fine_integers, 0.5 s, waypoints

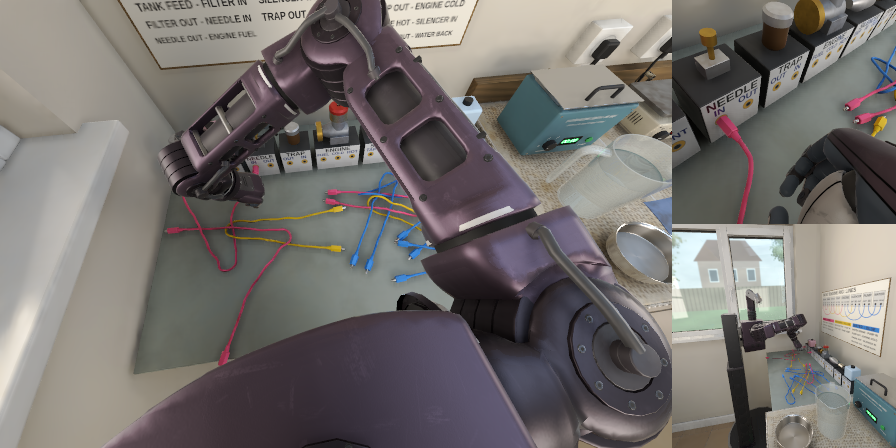R 476 73 68, 30 37 -88, 15 -93 -34, 3, tips 14 28 90, 15 51 92, 5 37 63, -8 34 56, -18 33 50. Base. Head -19 62. Camera 112 -23 521, 44 -15 -88, -33 -94 0
47637,7303,6836,-27280,-1282,-4580,325,1441,2787,9048,1524,5088,9177,457,3657,6252,-825,3371,5590,-1768,3322,4972,0,0,0,-3386,10835

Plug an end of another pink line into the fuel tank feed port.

37087,-1012,4410,-28188,-10340,-3453,223,1433,2780,9048,1484,5050,9204,444,3658,6263,-834,3448,5542,-1826,3318,4911,11,-6,-4,-3367,10828
